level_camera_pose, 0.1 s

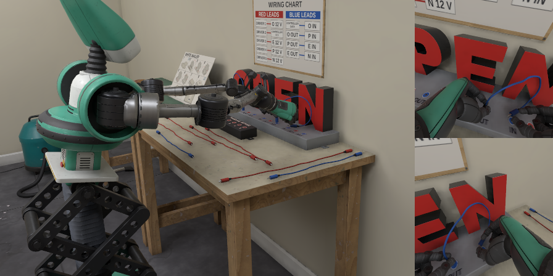R 296 491 1697, 16 72 67, 97 0 -24, 8, tips 15 30 124, 15 64 125, 7 43 74, -10 40 66, -21 39 60. L 261 493 1776, 58 71 -40, -57 0 -82, 0, tips 15 -38 124, 16 -54 126, 6 -44 68, -10 -40 61, -21 -39 55. Base. Camera 578, -2 31 95, 100 6 0
R574623674516572567597500476008t500500500i500500500m500500500r500500500l500500500 L565623694558571460443500418000t500500500i500500500m500500500r500500500l500500500 B500500500

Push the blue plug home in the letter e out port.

L565624694t500492497i501508497m500500497r500499498l500499498
